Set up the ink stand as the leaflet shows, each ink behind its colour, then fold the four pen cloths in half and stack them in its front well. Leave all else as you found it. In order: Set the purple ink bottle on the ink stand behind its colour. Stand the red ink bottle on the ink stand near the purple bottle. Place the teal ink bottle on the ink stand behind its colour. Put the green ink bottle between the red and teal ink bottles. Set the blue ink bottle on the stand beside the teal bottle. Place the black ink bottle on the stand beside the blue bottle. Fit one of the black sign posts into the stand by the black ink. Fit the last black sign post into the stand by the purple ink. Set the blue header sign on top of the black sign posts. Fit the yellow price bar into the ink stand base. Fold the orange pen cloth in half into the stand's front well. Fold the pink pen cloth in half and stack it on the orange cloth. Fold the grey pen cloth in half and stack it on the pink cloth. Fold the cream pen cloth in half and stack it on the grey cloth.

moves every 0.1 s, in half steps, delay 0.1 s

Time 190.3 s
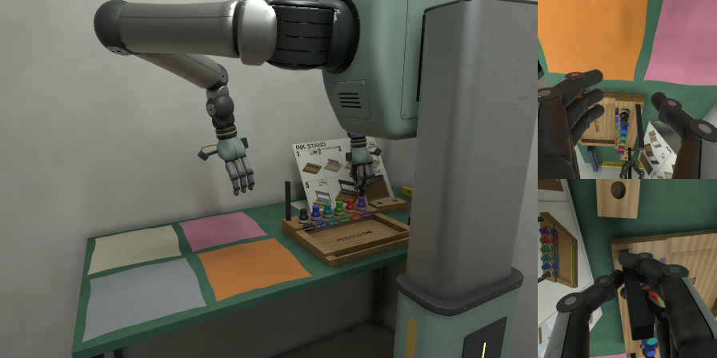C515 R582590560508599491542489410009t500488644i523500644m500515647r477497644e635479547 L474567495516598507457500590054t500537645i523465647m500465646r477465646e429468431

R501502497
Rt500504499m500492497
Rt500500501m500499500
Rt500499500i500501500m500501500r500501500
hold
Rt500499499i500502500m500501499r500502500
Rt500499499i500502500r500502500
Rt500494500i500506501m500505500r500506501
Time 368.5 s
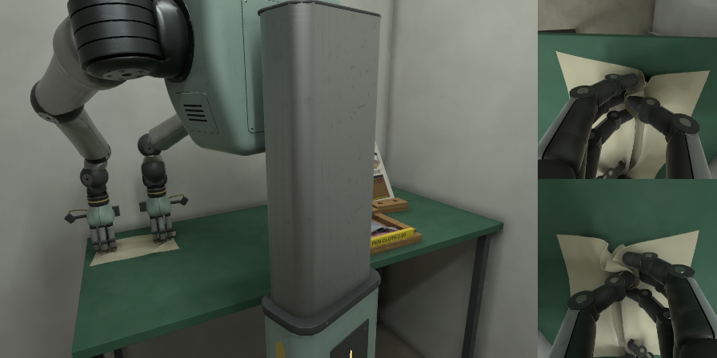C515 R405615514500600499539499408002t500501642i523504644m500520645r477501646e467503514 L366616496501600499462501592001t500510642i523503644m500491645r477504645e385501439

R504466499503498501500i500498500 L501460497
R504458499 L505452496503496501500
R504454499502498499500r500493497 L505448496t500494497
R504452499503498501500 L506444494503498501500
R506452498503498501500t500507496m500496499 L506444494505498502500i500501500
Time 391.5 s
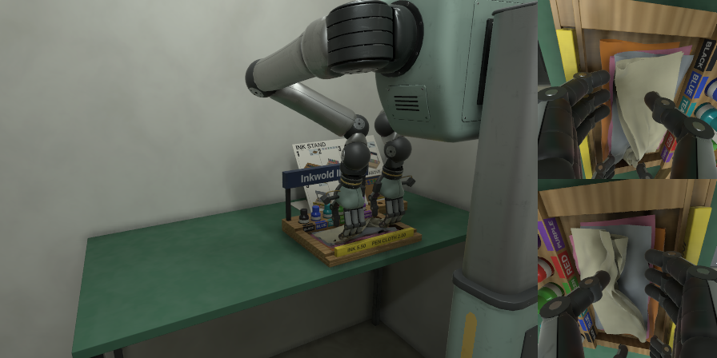C515 R586601509491598519542521412040t500471645i523528647m500528647r477528647e629494547 L551602489491598519458479588039t500529645i523472647m500473647r477472646e496492486

R512492479492500496500 L507492485492500496500
R510488481492500496500 L506488487492500496500
R506484487492500496500 L504484492492500496500
R502480493492500496500 L501480497492500496500
R501476496494500496500 L500476500492500496500
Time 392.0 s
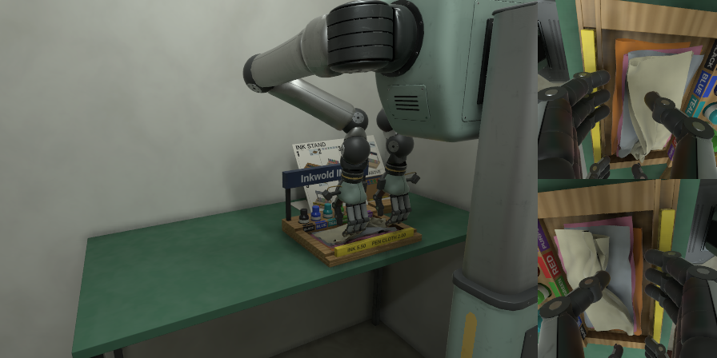C515 R588598504494599512542513410040t500471645i523528647m500528647r477528647e630492547 L553598486494599512457487589039t500529645i523472647m500473647r477472646e494489486

R501478497495500498500e503474503 L499478498495500498500
R501484497496500499500 L499484498496500499500
R501490497497500499500 L500490500496500499500
R501494497 L500494500497500499500
L500496500
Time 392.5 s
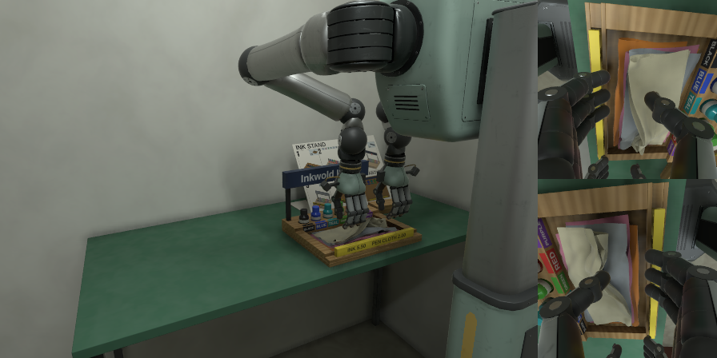C515 R589593503497600507542508410040t500471645i523528647m500528647r477528647e631487548 L553593486497600506457493590039t500529645i523472647m500473647r477472646e492484485

hold
hold
hold
R498502505497500499500t500503500i500496500m500496500r500496500 L499504503t500499500i500501500m500501500
R496502512t500505500i500494500m500495500r500494500 L494506508t500495499i500503499m500503499r500502500
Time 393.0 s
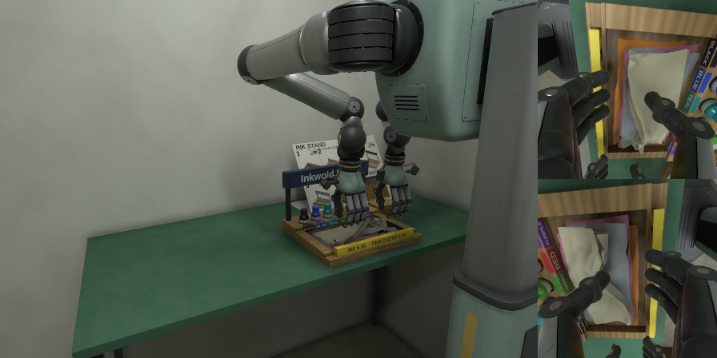C515 R588592503497600507542507410039t500471645i523528647m500528647r477528647e631487548 L553592486497600506457493590039t500529645i523472647m500473647r477472646e491484485

R495504521497500499500m500495500 L491508516497500499500t500498500i500502500m500502500r500501500
R493506528495500498500t500505500i500494500m500495500r500494500 L488512521495500498500t500497500i500502500
R491508533493500498500t500504500i500495500m500495500r500495500 L488514526t500501500r500502500
R488508538495500498500t500504500 L487514530497500497500
R488508538494500496500t500502500m500499500 L486514531495500498500t500501500r500501500
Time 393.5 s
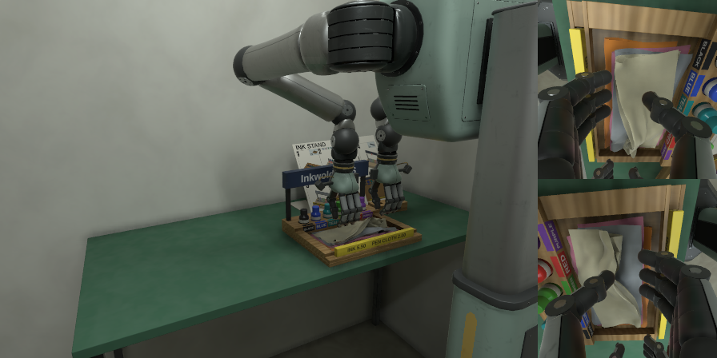C515 R586593511499600502542502409026t500477645i523520647m500521647r477520647e636486549 L550595492498600503457496590034t500527645i523474647m500474647r477474646e489484483

R488508538492500496500t500507498i500496499m500496499r500496499 L483514529495500498500
R489510540493500498500t500502500i500499500m500499500r500499500 L485516529497502497500
R488512538495500498500t500504499i500498499m500497499r500498499 L487518528497502499500
R490520531492500496500t500499501i500501500m500501500r500501500 L490526520496500499500
R493528522490500497500 L492532513
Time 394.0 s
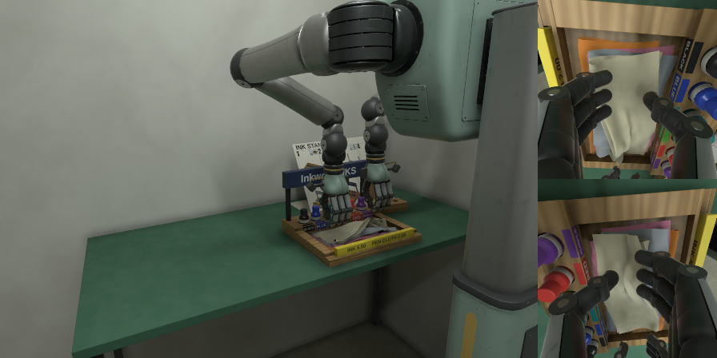C515 R583596522502600495542495410019t500481644i523517646m500518646r477517646e639486550 L545599501500600499458501591035t500527645i523475647m500474647r477474646e487486481

R498532511492500496500e489512498 L496532508497500499500
R499530503494498496500 L499528503
R498522501495498498500 L500520500499500498500
R501514497 L500512500
R502508499 L499506498
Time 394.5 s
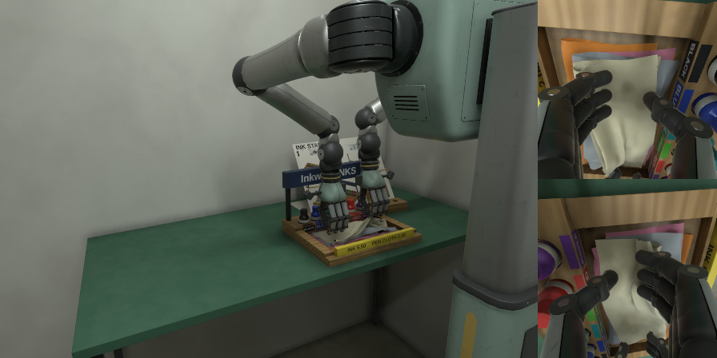C515 R582603524505599488543487411021t500480645i523518646m500519646r477518646e636489549 L545606502502600496458504590035t500527645i523475647m500474647r477474646e488491482

L499504498
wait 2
Rt500501500i500499500m500499500r500499500
R500502500t500504500i500497500m500496500r500497500
R499502504500502500500
R498502507t500504499i500499500m500499500r500499500
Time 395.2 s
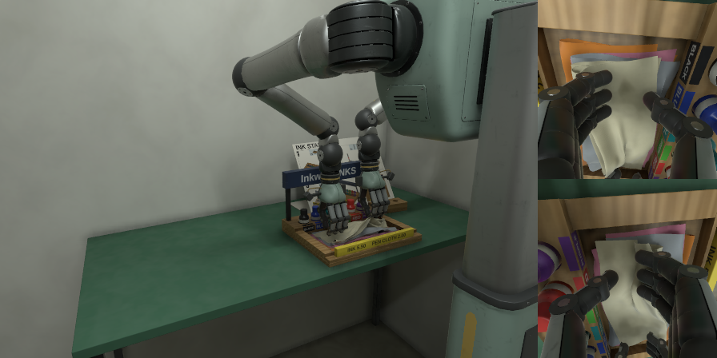C515 R582604525505599489543487411020t500481645i523517646m500518646r477517646e636490549 L544606502502600496458504590035t500527645i523475647m500474647r477474646e488491481

R496504508t500501500i500499500m500500501
R498506507t500502500m500499500r500499500
R499508504t500506498i500496499m500496499r500496499
R499510504t500499500i500501500m500499500r500501500
R499512503499500498500t500499500i500500501m500499500r500500501
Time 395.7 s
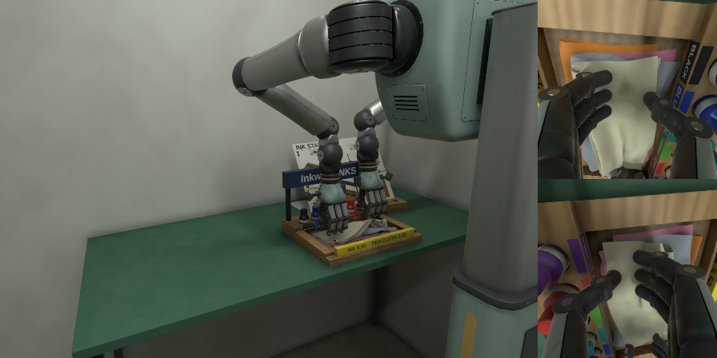C515 R581605527505599488542487410013t500485644i523515646m500515646r477515646e636490549 L544606502502600496458504590035t500527645i523475647m500474647r477474646e488491481

R500512500i500501501r500501501
R501512497497500499500t500499501
R501510497
R502510495497500499500
R504508492495500498500
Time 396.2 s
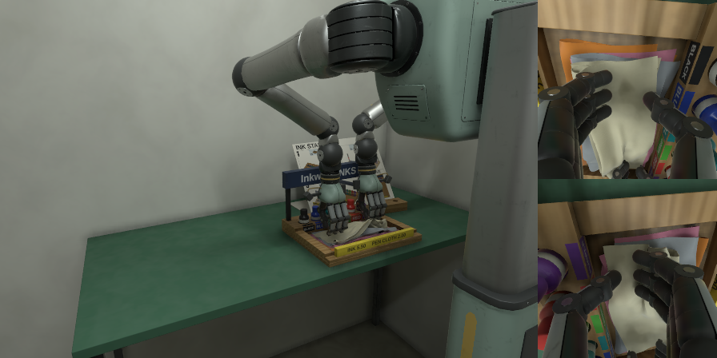C515 R582607527506599487542485410013t500484645i523515647m500514646r477515647e635492548 L544606502502600496458504590035t500527645i523475647m500474647r477474646e488491481

R503508490495500498500
R502506493496500499500
R502504495497500499500
hold
hold
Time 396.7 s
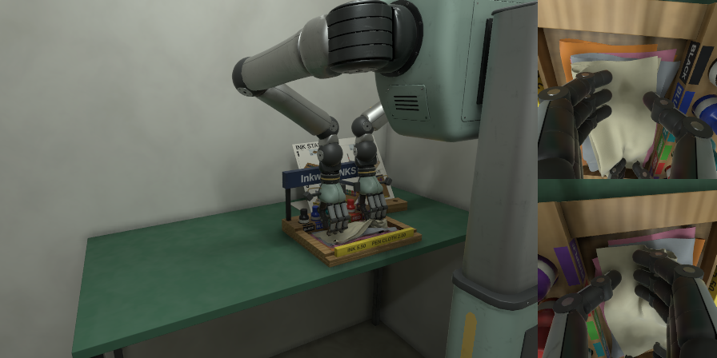C515 R582609526508598483542481411013t500484645i523515647m500514646r477515647e634494548 L544606502502600496458504590035t500527645i523475647m500474647r477474646e488491481

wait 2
R499502498
hold
R501504497
hold
R502504499
hold
R501504497
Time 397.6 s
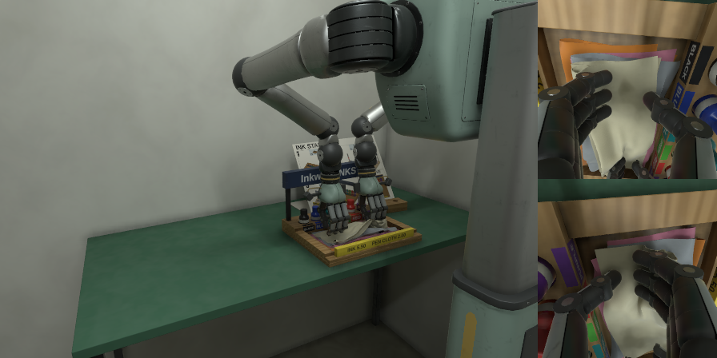C515 R582610526508598483541481411013t500484645i523515647m500514646r477515647e634494548 L544606502502600496458504590035t500527645i523475647m500474647r477474646e488491481

hold
hold
R499502498
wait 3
R502504499
R501506497
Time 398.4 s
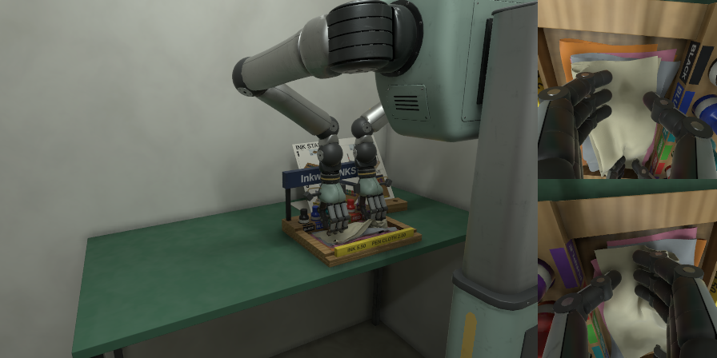C515 R582610526508598483541481411013t500484645i523515647m500514646r477515647e634494548 L544606502502600496458504590035t500527645i523475647m500474647r477474646e488491481

R501508497
R501508497
R501506497
R501504497t500498501
hold
R501502497
hold
R501504497
Rt500498501
Rt500497501
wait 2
Ri500504499m500504499r500504499
Ri500507501m500508502r500507501
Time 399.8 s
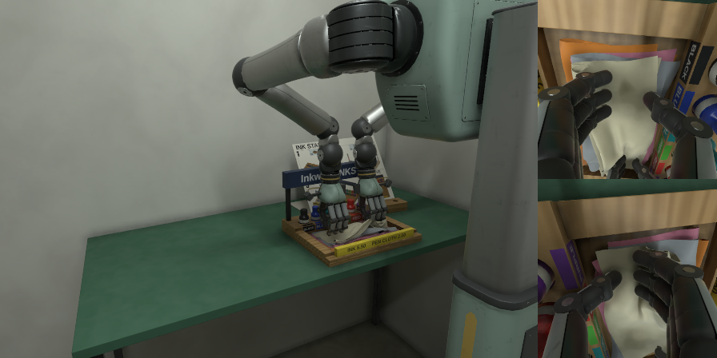C515 R582611526508598483541481411012t500485645i523515647m500514646r477515647e633495548 L544606502502600496458504590035t500527645i523475647m500474647r477474646e488491481

Ri500509502m500509502r500509502
Ri500509502m500509502r500509502
Ri500509502m500509502r500509502
Ri500509502m500509502r500509502
Ri500509501m500509501r500509501
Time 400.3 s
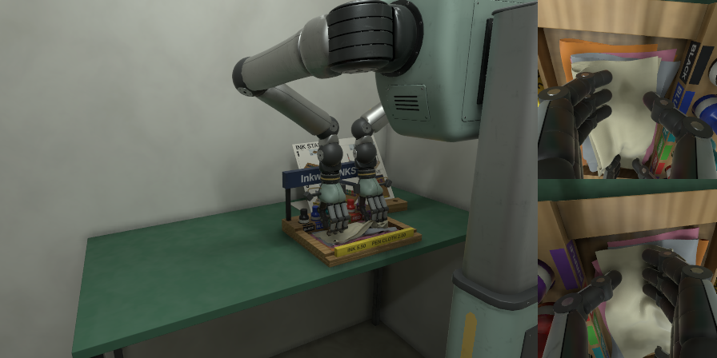C515 R582611526508598483541481411024t500484645i523526649m500526649r477526649e633495548 L544606502502600496458504590035t500527645i523475647m500474647r477474646e488491481

Ri500509501m500509501r500509501
Ri500510501m500509501r500510501
Ri500510500m500510500r500510500
Ri500510500m500510500r500510500
Ri500510500m500510500r500510500
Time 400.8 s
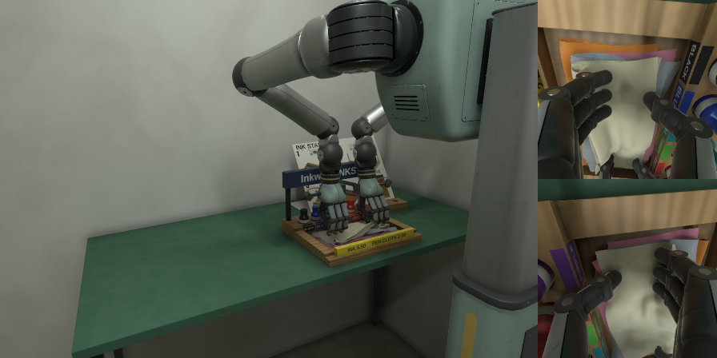C515 R582611526508598483541481411037t500484645i523540650m500539650r477540650e633495548 L544606502502600496458504590035t500527645i523475647m500474647r477474646e488491481

Ri500510500m500510500r500510500
Ri500510499m500510499r500510499
Ri500508499m500509499r500509499
Ri500507499m500509499r500508499
Ri500507498m500509498r500508498
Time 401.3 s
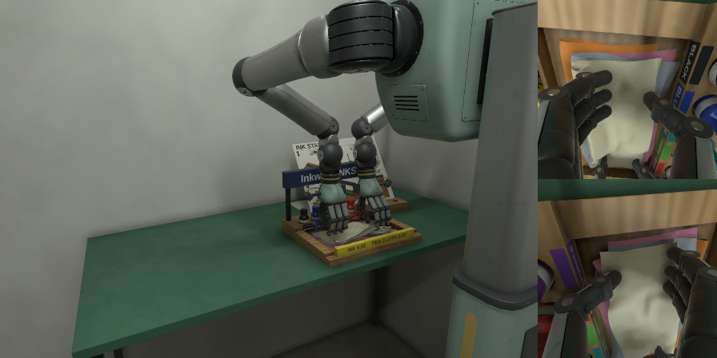C515 R582611526508598483541481411050t500485645i523553650m500552650r477552650e633495548 L544606502502600496458504590035t500527645i523475647m500474647r477474646e488491481

Ri500507498r500507498
Ri500506498m500506498r500507498
Ri500507498m500506498r500507498
hold
hold
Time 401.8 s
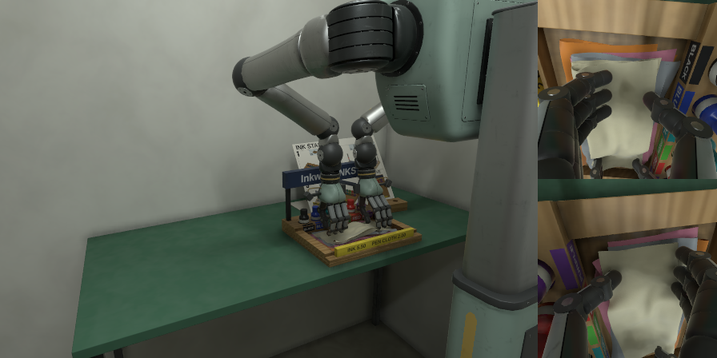C515 R582611526508598483541481411060t500484645i523562647m500562647r477562647e633495548 L544606502502600496458504590035t500527645i523475647m500474647r477474646e488491481

hold
R501502497
R503498497
R502494495501500502500
R502488495503500501500
R502484493503500501500
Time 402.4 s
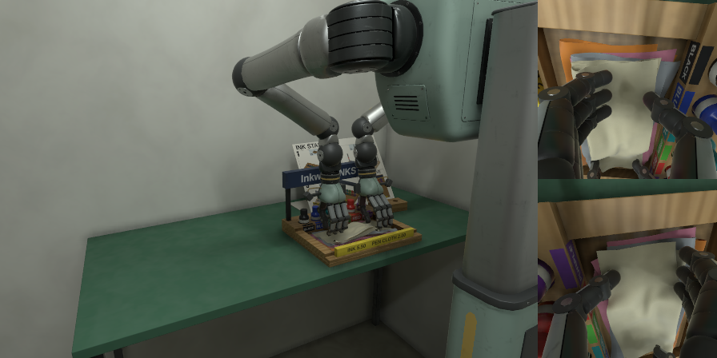C515 R582610525508598483542481411064t500483645i523564647m500564647r477564647e634494548 L544606502502600496458504590035t500527645i523475647m500474647r477474646e488491481

R500486494503498503500
R502492495
R503496497
hold
hold
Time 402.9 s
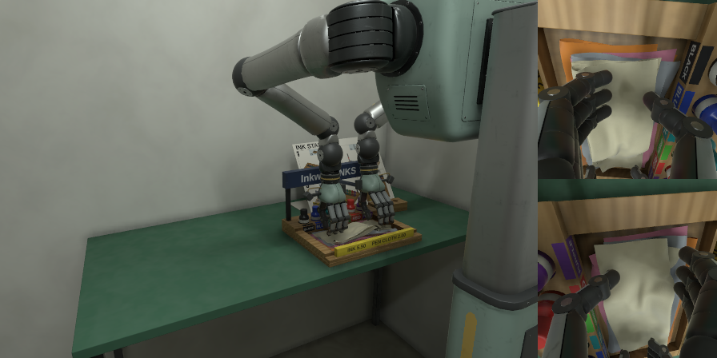C515 R583606525506599485543484411064t500482646i523564647m500564647r477564647e636492548 L544606502502600496458504590035t500527645i523475647m500474647r477474646e488491481

Rt500488499i500498500m500497500r500498500
R501500496503500501500i500494500m500494500r500494500 L501502497
R502500493i500491500m500491500r500491500 L503504497497500499500
R502502493504500501500i500489500m500489500r500489500
R503502490505500502500i500489500m500488500r500489500 L501506497
R502502489505500502500t500499500i500488500m500488500r500488500 L501508497498500501500
